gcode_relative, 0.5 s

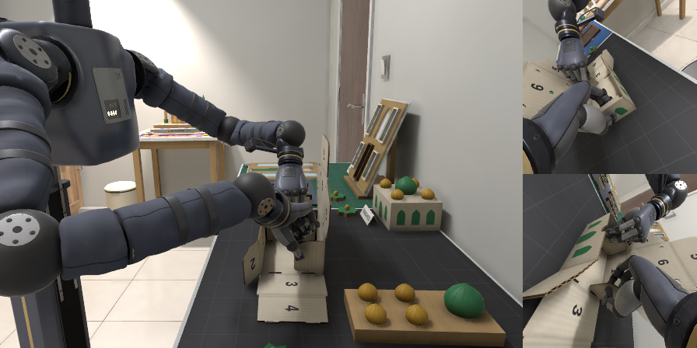R 533 -100 43, 48 14 -87, 3 98 18, 0, tips 18 36 107, 19 50 107, 7 45 62, -10 43 56, -22 42 51. L 480 49 49, 0 -3 -100, 0 100 -3, 6, tips 15 -41 121, 23 -62 124, 5 -61 124, -10 -43 56, -22 -42 51. Base. Camera 532 -797 378, -12 96 -24, 99 11 -2

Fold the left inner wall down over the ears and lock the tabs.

T1 G91 G1 X0.0 Y0.0 Z0.0 A0.0 B0.0 C0.0 S0.5
T1 M100 (thumb) -1.2 0.1 -1.0
T2 G91 G1 X0.1 Y0.5 Z7.8 A0.0 B0.0 C0.0 S0.4
T2 M100 (thumb) -5.2 28.3 15.6
T2 M100 (index) 2.0 -13.7 5.5
T2 M100 (middle) 0.2 -13.4 7.2
